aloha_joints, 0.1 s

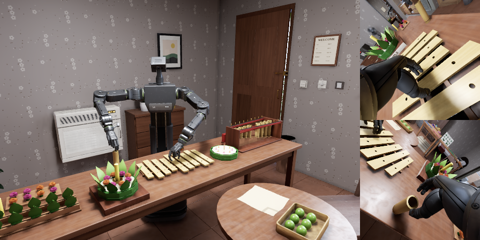R joints 97 62 -120 90 96 -29 -3, 571 -321 921, 0 0 -100, 88 47 0, 47, tips 12 9 105, 20 69 105, 6 69 105, -9 34 55, -18 33 50. L joints 74 27 -102 65 111 -36 -43, 596 81 831, 0 0 -100, -41 91 0, 43, tips 12 -11 105, 20 -67 106, 5 -67 105, -8 -34 55, -18 -33 50. Torso joints 749. Base. Camera 2062 -17 1488, -96 9 -25, 10 100 -1
[1.292, 0.478, -1.773, 1.138, 1.934, -0.623, -0.747, 0.54, 0.012, -0.011, 0.105, 0.020, -0.067, 0.106, 0.005, -0.067, 0.105, -0.008, -0.034, 0.055, -0.018, -0.033, 0.050, 1.695, 1.085, -2.099, 1.574, 1.672, -0.505, -0.058, 0.58, 0.012, 0.009, 0.105, 0.020, 0.069, 0.105, 0.006, 0.069, 0.105, -0.009, 0.034, 0.055, -0.018, 0.033, 0.050, 0.749, 0.000, 0.000, 0.000]

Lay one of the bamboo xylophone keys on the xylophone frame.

[1.259, 0.469, -1.761, 1.111, 1.937, -0.605, -0.771, 0.55, 0.012, -0.010, 0.105, 0.019, -0.068, 0.106, 0.005, -0.067, 0.105, -0.008, -0.034, 0.055, -0.018, -0.033, 0.050, 1.664, 1.074, -2.101, 1.559, 1.666, -0.476, -0.060, 0.58, 0.012, 0.009, 0.105, 0.020, 0.069, 0.105, 0.006, 0.069, 0.105, -0.009, 0.034, 0.055, -0.018, 0.033, 0.049, 0.749, 0.000, 0.000, 0.000]
